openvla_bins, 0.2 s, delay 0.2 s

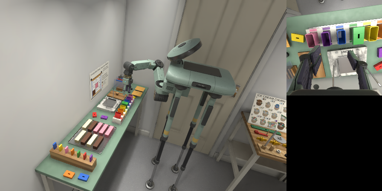R -155 -34 1495, -15 84 52, -38 44 -81, 65. Base. Camera 947, 14 -84 -53

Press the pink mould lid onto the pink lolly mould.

127 107 160 126 139 135 138 128 128 128
